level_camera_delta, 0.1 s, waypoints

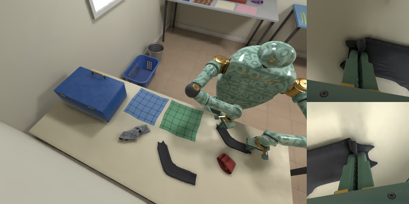R 506 946 431, -1 100 -1, -23 1 97, 3. L 648 946 267, 0 100 1, -92 0 39, 4. Base. Camera 960, 1 83 56, 100 -1 0

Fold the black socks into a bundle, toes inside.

R498496500501500500501 L500496500500500501501 B499500500
